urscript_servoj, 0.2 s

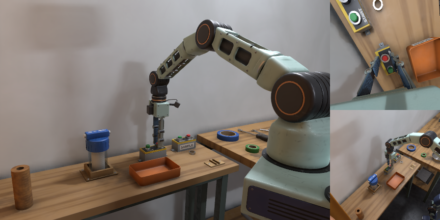R joints 29 64 8 61 -9 56 -78, 611 -276 78, 0 0 -100, -84 54 0, 38. Torso joints 445. Camera -29 647 505, 53 -81 -24, -83 -56 3
servoj([0.5147, 1.1131, 0.1391, 1.0673, -0.1497, 0.9750, -1.3673])
rq_move(185)
set_torso([0.445])

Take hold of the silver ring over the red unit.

servoj([0.5655, 1.1145, 0.2377, 1.0820, -0.2562, 0.9688, -1.7832])
